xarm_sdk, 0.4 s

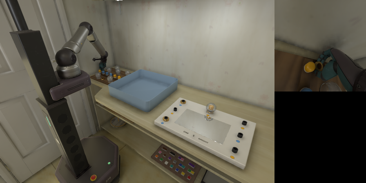R 572 391 23, 0 0 -100, 33 94 0, 29, tips 16 24 124, 24 68 125, 6 69 125, -10 40 64, -21 39 57. Base. Camera -314 -907 606, 64 58 -49, 65 -76 -5
arm.set_servo_cartesian([572.1, 391.0, 23.2, 180.0, 0.1, 160.5])
arm.set_gripper_position(258)
arm.move_thumb(15.6, 24.1, 123.9)
arm.move_index(24.0, 67.6, 124.9)
arm.move_middle(6.2, 68.8, 125.1)
arm.move_ring(-9.9, 40.1, 63.8)
arm.move_little(-20.9, 39.1, 57.3)
base.move(0.0, 0.0, 0.0)

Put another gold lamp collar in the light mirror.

arm.set_servo_cartesian([572.4, 389.5, 43.3, 180.0, 0.1, 160.2])
arm.set_gripper_position(130)
arm.move_thumb(15.7, 36.0, 121.9)
arm.move_index(23.1, 62.1, 123.9)
arm.move_middle(6.1, 63.0, 123.4)
arm.move_ring(-9.8, 40.0, 59.0)
arm.move_little(-20.4, 39.2, 54.4)
base.move(0.0, -0.1, 0.0)
